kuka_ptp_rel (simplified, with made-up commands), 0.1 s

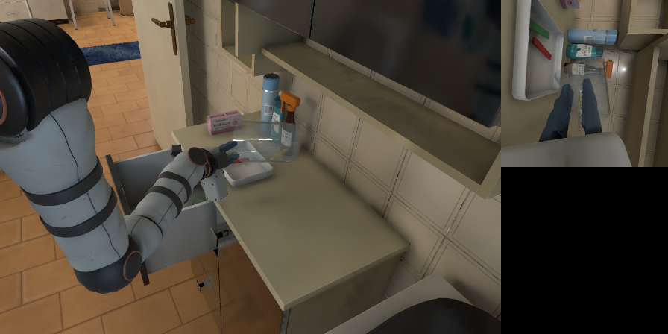R joints -6 7 98 133 19 -54, 532 -214 362, 96 -24 -16, 22 27 94, 22. Torso joints 880. Camera -168 -470 862, 77 22 -60, 30 -95 3

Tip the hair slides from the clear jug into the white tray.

PTP_REL {A1 0.25, A2 -0.80, A3 -0.34, A4 -1.39, A5 0.02, A6 -1.03}
GRIP(15.8)
